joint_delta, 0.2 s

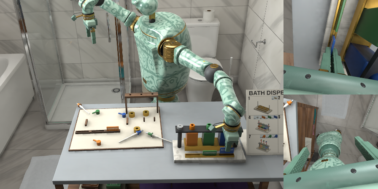R joints 139 30 -98 98 -96 120 -153, 443 -119 323, 0 0 -100, 0 -100 0, 110. L joints 102 107 -97 41 -121 109 -126, 107 811 74, -3 -6 -100, -41 -91 7, 4. Torso joints 267. Base. Camera 848 1663 1032, -32 -79 -53, -92 39 -3

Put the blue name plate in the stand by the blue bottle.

L507498484493511496496496 B500500500
